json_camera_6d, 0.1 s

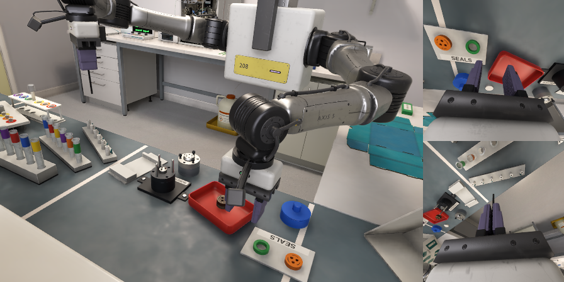R -314 -195 717, -6 89 46, -54 -41 73, 3. L 62 122 522, -7 89 46, -86 -29 43, 42. Base. Camera 414, 6 -89 -46
{"right": {"position": [-0.314, -0.195, 0.717], "rotation": [-0.840, 0.199, -0.505, -0.540, -0.414, 0.733], "gripper": 0.003}, "left": {"position": [0.062, 0.122, 0.522], "rotation": [-0.510, 0.364, -0.780, -0.858, -0.286, 0.427], "gripper": 0.042}, "base": [0.000, 0.000, 0.000]}

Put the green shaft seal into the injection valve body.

{"right": {"position": [-0.314, -0.196, 0.717], "rotation": [-0.839, 0.200, -0.505, -0.540, -0.414, 0.733], "gripper": 0.000}, "left": {"position": [0.081, 0.147, 0.497], "rotation": [-0.491, 0.367, -0.790, -0.869, -0.275, 0.412], "gripper": 0.042}, "base": [0.000, 0.000, 0.000]}
